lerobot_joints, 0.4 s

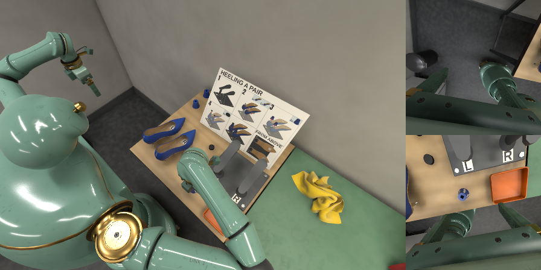R joints 101 67 -77 144 141 -120 118, 334 -248 935, -3 0 -100, 1 -100 0, 110. L joints 70 95 -32 130 160 -137 91, 335 404 1017, 0 0 -100, 0 -100 0, 110. Torso joints 227. Base. Camera 215 -406 1622, 38 36 -85, 67 -74 -1
{"right_j1.pos": 100.5, "right_j2.pos": 67.4, "right_j3.pos": -77.3, "right_j4.pos": 143.8, "right_j5.pos": 140.9, "right_j6.pos": -120.4, "right_j7.pos": 117.8, "right_grip.pos": 100, "left_j1.pos": 70.4, "left_j2.pos": 94.8, "left_j3.pos": -32.4, "left_j4.pos": 129.8, "left_j5.pos": 160.2, "left_j6.pos": -136.8, "left_j7.pos": 90.9, "left_grip.pos": 100, "t1.pos": 227.3, "forward.pos": 0.0, "left.pos": 0.0, "turn_left.pos": 0.0}

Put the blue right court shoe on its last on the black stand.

{"right_j1.pos": 100.6, "right_j2.pos": 67.4, "right_j3.pos": -77.3, "right_j4.pos": 143.9, "right_j5.pos": 141.0, "right_j6.pos": -120.4, "right_j7.pos": 117.9, "right_grip.pos": 100, "left_j1.pos": 69.3, "left_j2.pos": 89.4, "left_j3.pos": -29.6, "left_j4.pos": 131.9, "left_j5.pos": 163.4, "left_j6.pos": -141.6, "left_j7.pos": 100.7, "left_grip.pos": 95, "t1.pos": 227.2, "forward.pos": 0.0, "left.pos": 0.0, "turn_left.pos": 0.0}
